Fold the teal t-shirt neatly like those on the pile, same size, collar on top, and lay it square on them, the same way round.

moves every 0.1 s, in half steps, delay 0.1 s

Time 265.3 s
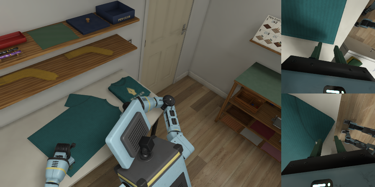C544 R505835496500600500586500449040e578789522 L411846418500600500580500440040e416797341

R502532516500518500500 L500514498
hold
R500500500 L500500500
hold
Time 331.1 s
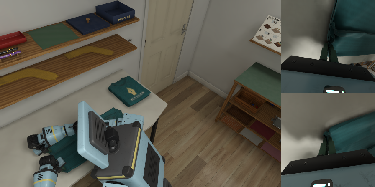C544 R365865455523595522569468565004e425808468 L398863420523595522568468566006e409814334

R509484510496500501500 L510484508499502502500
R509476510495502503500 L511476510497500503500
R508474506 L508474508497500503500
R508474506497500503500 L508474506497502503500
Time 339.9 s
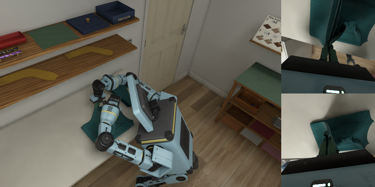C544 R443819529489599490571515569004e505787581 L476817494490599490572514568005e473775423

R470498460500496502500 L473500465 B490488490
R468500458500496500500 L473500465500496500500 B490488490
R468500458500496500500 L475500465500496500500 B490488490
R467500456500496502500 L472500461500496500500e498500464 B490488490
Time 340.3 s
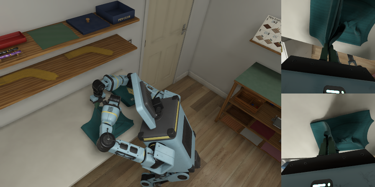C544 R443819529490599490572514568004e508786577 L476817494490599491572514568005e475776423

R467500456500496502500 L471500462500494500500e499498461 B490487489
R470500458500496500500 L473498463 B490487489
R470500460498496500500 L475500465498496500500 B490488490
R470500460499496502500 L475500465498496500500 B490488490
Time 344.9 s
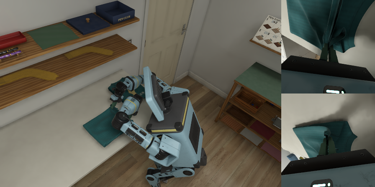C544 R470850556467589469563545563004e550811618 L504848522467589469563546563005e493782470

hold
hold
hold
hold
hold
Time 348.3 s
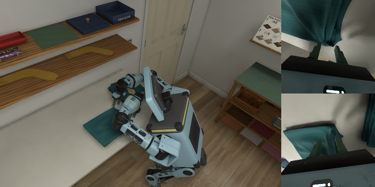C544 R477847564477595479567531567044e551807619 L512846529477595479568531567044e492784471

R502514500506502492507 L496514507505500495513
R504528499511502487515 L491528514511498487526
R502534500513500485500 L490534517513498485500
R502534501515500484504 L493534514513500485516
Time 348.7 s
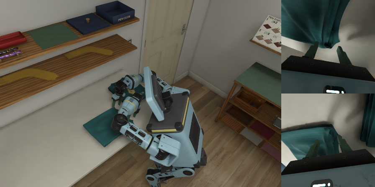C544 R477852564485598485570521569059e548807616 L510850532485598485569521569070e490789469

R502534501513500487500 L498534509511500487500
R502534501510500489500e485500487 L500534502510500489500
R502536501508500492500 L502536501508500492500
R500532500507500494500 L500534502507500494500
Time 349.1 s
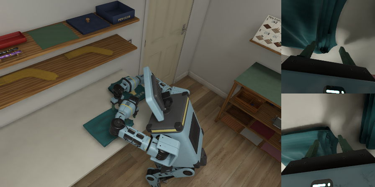C544 R478860564493600493571509570063e544807613 L510858533493599493571510570077e487796465

R500520500 L500520500
hold
hold
R500500500
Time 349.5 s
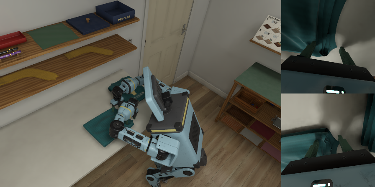C544 R478862564495600495571508570063e543808612 L510861533494600494571508570077e487798464

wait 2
R500504500 L500502500
R500506500 L500506500
R500506500 L500506500
R500504498 L500506500
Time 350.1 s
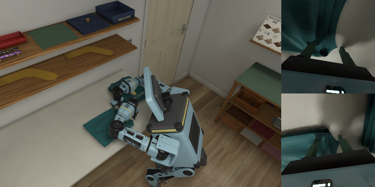C544 R478863564495600495571508570063e543809612 L510862533494600494571508570077e486799464

R500506498 L500506500
R500506500 L500506500
R500506500 L500504500
R500504500 L500504500
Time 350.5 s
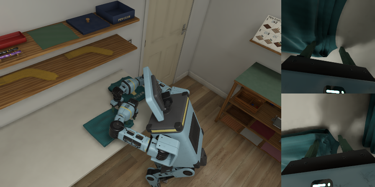C544 R478864564494600495571508570063e543809612 L510863533494600494571508570077e486799464

R500504500 L500506500
hold
R500504500
L500504500
R500504500
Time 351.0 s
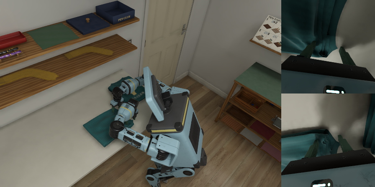C544 R478865564494600495571508570063e543810612 L510863533494600494571509570077e487800464

hold
R500506500 L500504500
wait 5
R500506500498500500500 L500506498
R500508500497500503496 L500506498500500500495
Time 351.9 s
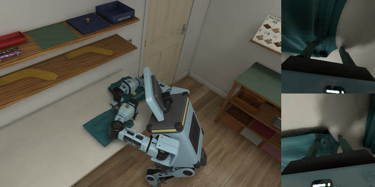C544 R478865564493600494571509570063e543810612 L510863533493600494571509570077e486800464

R498506499 L498506499
R498506499500500500496 L497506497500500500492
R498506499498500500500 L497506497
R498506499498500500496 L497506497500500498496
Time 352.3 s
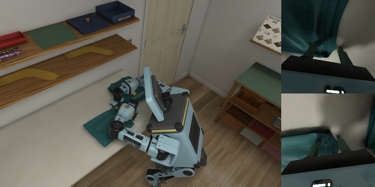C544 R477865564491599492571512570055e544810613 L509863532492599493571510570066e486799464

L495506495498500500500
R497508497500500500497 L495506495498500500495
R497506497 L495504495
R497506497498500500495 L497504497500500500495
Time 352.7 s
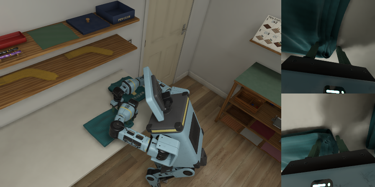C544 R477865563490599492571513570049e544811613 L509863531492599492571512570057e486799464

R495506497 L495506495498500500500
R498508499498500500497 L495506495498500500495
R497508497498500500500 L495506495498500500500
R498506499498500500496 L495506497498500500495
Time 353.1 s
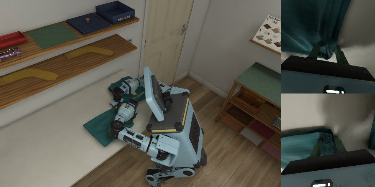C544 R476865563489599490570515569041e544811613 L508863530490599491570514570048e486799464

R497506497498500500500 L495504495499500502500
R497506497496500501497 L495504495499500502494
R497508497497500503500 L495506495497500503500
R498508499497500503496 L495506497497500503495
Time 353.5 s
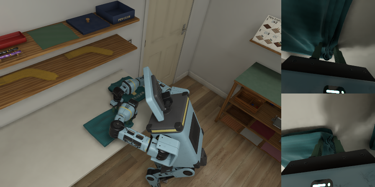C544 R475865562487598488570518569035e544812613 L507863530488599489570517569037e487798464

R495508497497500503500 L495504495497500503500
R495506497497500503495 L495506495497500503495
R495506495495500503500 L495506495495500503500
R495506497495500503496 L495504495493500506495
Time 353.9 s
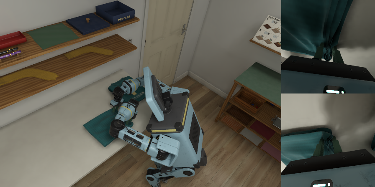C544 R475865561485598485570521568027e545812614 L506863529485598486569521569028e487797465

R495506497495500505500 L495506495493500506500
R495506497495500505500 L495506497493500506500
hold
hold
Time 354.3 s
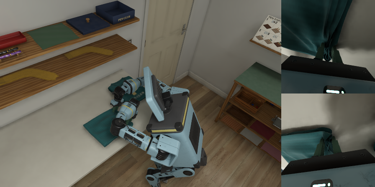C544 R475865561482597482569525568024e547813615 L506863528481596481568527568023e488796468

hold
R498508499498500500495 L497506497500500500496
R495506497495500503500 L495506495495500505500
R495504497494500508495 L493506496492500508491
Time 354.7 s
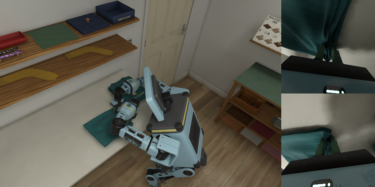C544 R474865561481596481569527567020e547813615 L505863528479596480568529567021e489796468

R495506495492500508500 L495504495493500506500
R495504497492500508492 L495504495495500503492
R493504496495500505492 L494504493497500503492
R493506496498500500495 L495506495498500500495
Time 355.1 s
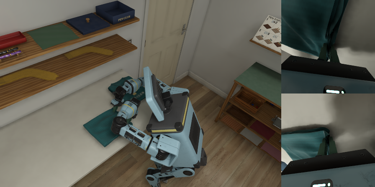C544 R474865560476594476567534566009e549815617 L505862527476594476567534566010e490795470

L495506495500500500495
L497506497500500500495
hold
L500508500500500498500
hold
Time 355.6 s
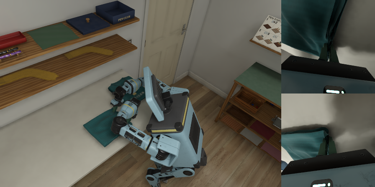C544 R473865560476594476567534566007e549815617 L504862527475594476566534566008e490795470

hold
hold
R495496497 L497496497
R493484496 L494484493
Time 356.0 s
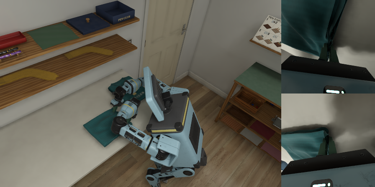C544 R473864559476594476567534566006e549815616 L504861527475594476566534566008e490795470

R492476494500502502500 L492478492
R494472493 L494474493
R495472495 L495472495499500502500
R493472496499500502500 L495472495
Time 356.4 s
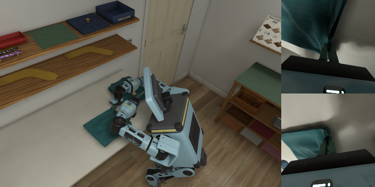C544 R472858558475594477567534566006e547812616 L503856526475594476566534566008e489792468

R493472496 L492472494
R494474493 L492472494
R494474493 L495472495
R495474495500500502500 L495476495
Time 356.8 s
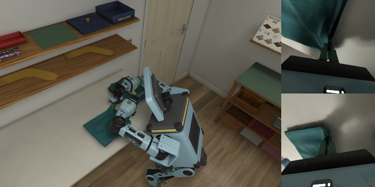C544 R470853557475594476567535565006e546810615 L501850524475594476566535566008e489789466

R495484497 L497484497499502502500
hold
L500500500500500500500
R500500502
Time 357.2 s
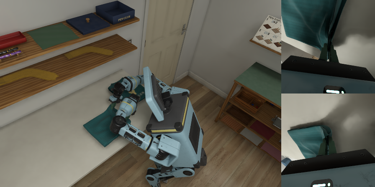C544 R470850556474594476567535566006e545809614 L501848524474593476567536566008e489787465

hold
hold
hold
R494478493 L495480495e503478493
R489458486 L489460488e505458485
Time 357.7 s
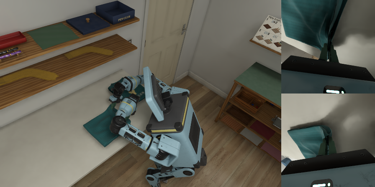C544 R469849556474594476567535565006e545808614 L500846524474594476566535566008e489786465

R486448485 L488452484e506452480
R488452484 L488454484e506458480
R489450486498500500500 L487454487
R489450486 L489454488498500499500
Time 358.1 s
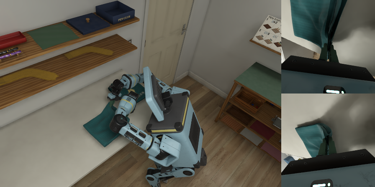C544 R467838553474593476567536565006e541803610 L498836520474594476567535566008e490777460

R489448486 L489450488e510460483
R491450486 L489450486e516448482
R491450488498500500500 L491450486e514456480
R491450488498502500500 L491450488499502502500e509472484
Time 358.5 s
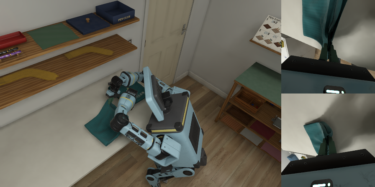C544 R464826550474593475567536565006e538797607 L495825517475594475567535565008e492768456

R491450488499502502500 L491450488e507478486
R491448486499502502500 L491448488499502502500
R493448487 L491448486497502503500
R493448487499502502500 L491448486
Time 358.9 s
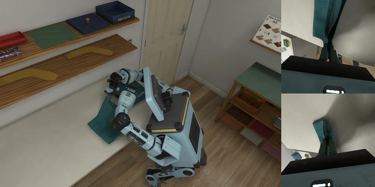C544 R462815547473593474567538564006e536791603 L493814515473593474567538564008e494763453

R496450491499502502500 L491450486498502500500
R500448492497504503500 L491448486499506502500
R504446493499510502500 L492446485499510502500
R507446496499516502500 L492444485499514502500e514474480
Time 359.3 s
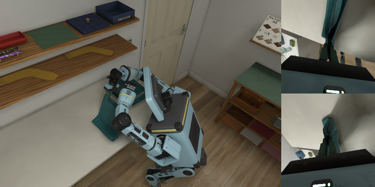C544 R462804545470592474569539560006e535785600 L492802511471592475569539561008e496759449

R510444498499518502500 L492444483497518503500
R515444501499518502500 L492444481497518503500
R517446502499516502500e515464501 L492446481499518502500
R519452502499516502500 L492452483499518502500
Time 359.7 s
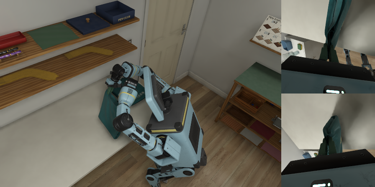C544 R465792545465591477576541550006e537778599 L490790508466591478576541550008e498754445

R519462502499518502500 L493462487499518502500
R517470502499520502500 L491468490499518502500
R517474504499520502500 L490474492499520502500
R519476504499520502500 L490476494499520502500
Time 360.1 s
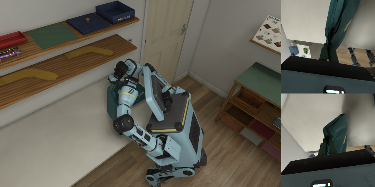C544 R469784545461590482582543539006e540773600 L488783505462591482582542539007e499752441

R522478505500520500500 L492478494499520502500
R522480505500520500500 L492480494499520502500
R521482503499520502500 L492482494500520502500
R521484503499520502500 L492484494500522500500
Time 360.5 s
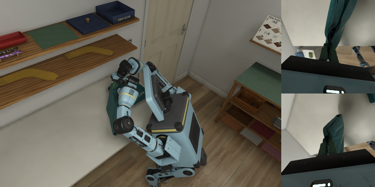C544 R474780546458590487586544526006e542770601 L486779504458590488586544526007e499752437

R522486505500520502500 L491486496498522500500
R522488505500520502500 L491488498499520502500
R522490505500520502500 L491488498500520502500e502498483
R523490503498520500500 L493490497500520502500
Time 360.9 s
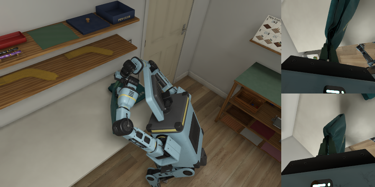C544 R479777547455589494588546512006e545767601 L484776503456590494589545512007e498752434

R523492501498520500500 L493492496500520502500
R521492501500522502500 L491492498500520500500
R521492501500522502500 L492494500498520500500
R522494499500520500500 L492494500499520502500
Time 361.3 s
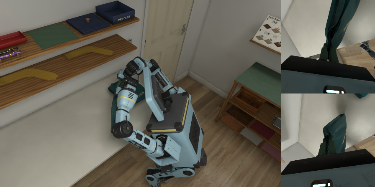C544 R483776547454589501589546498006e547764601 L483774502455589500589545499007e497753431

R524494498500520500500 L492494500500522502500
R522494497500520500500 L492494500500522500500
R522496497500520500500 L492494500500520500500
R524496497500520502500 L492496502500520502500
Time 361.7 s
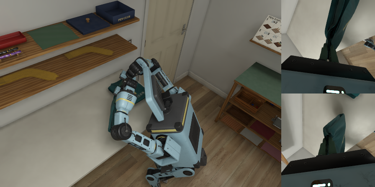C544 R488774547454589508587546485006e549761600 L481773502455589508588546485007e496755428

R524498497500520502500e511480493 L492498502500520502500
R521498495500518500500 L492498502500518500500
R514498497500512500500 L494498501500512500500
R504500499
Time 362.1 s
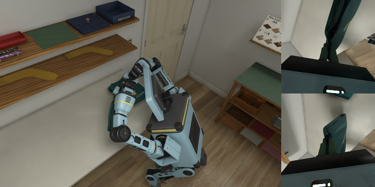C544 R493774546455588514584547474006e550758599 L479773503456589514585546474007e495757426

hold
hold
hold
hold
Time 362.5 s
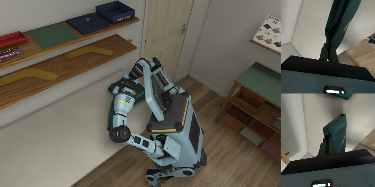C544 R493774546455588514584547474006e550758599 L479773503456589514585546474007e495757426

hold
hold
hold
hold
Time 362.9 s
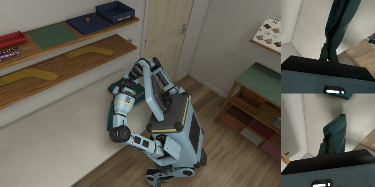C544 R493774546455588514584547474006e550758599 L479773503456589514585546474007e495757426

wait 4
B500499497
B499497488
B498493474
B497488460
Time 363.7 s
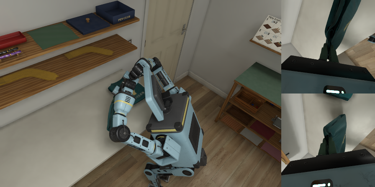C544 R494774549455588515584547472006e555758602 L480773506456589515584546472007e493757431

B497484448
B496481438
B495480432
B494479428
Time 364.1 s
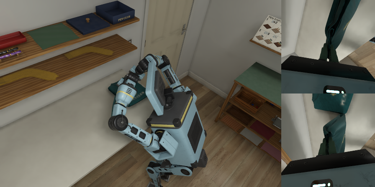C544 R510774572458588522578547459006e581758615 L489773532459589522578546459007e489757458

B494479427
B494480430
B495481436
B496484444
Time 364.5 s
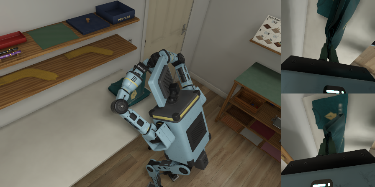C544 R537774597464588530567547443006e614758623 L507773563465589530568546443007e491757489

B497487455
B498491468
B499495482
hold
